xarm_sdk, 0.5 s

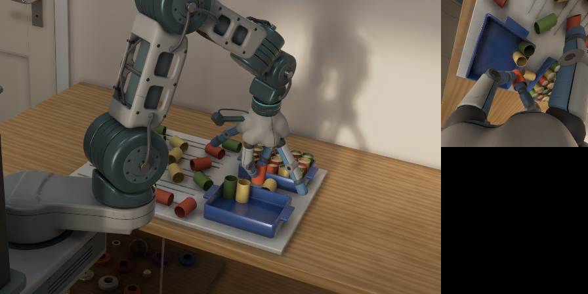R 451 -296 116, 20 7 -98, 95 -27 17, 0, tips 0 -9 158, 116 0 145, 0 9 158, -116 0 145. Base. Camera -736 -620 764, 85 29 -44, 37 -93 9
arm.set_servo_cartesian([451.4, -296.4, 115.9, 170.0, -6.9, 75.1])
arm.set_gripper_position(0)
arm.move_thumb(0.0, -8.7, 157.8)
arm.move_index(116.3, 0.0, 144.5)
arm.move_middle(0.0, 9.0, 158.0)
arm.move_ring(-116.3, 0.0, 144.8)
base.move(0.0, 0.0, 0.0)

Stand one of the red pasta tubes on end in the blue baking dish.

arm.set_servo_cartesian([451.7, -296.0, 98.8, 170.1, -5.1, 74.5])
arm.move_thumb(0.0, -5.6, 156.3)
arm.move_index(116.3, 0.0, 144.6)
arm.move_middle(0.0, 4.8, 155.8)
arm.move_ring(-116.2, 0.0, 144.8)
